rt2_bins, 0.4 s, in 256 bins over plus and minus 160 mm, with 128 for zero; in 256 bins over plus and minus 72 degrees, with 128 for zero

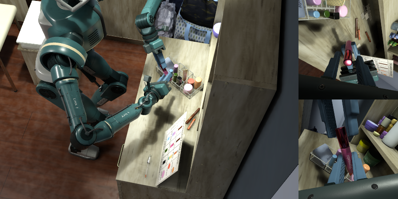R 450 -75 154, 31 93 -20, 77 -12 62, 16. L 421 -50 198, 46 -44 -77, 50 -59 63, 32. Base. Camera 556 -1139 1722, -9 51 -86, 98 18 1

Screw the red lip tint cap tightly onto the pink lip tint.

0 128 128 128 128 128 128 255 125 127 130 121 132 153 180 128 128 128
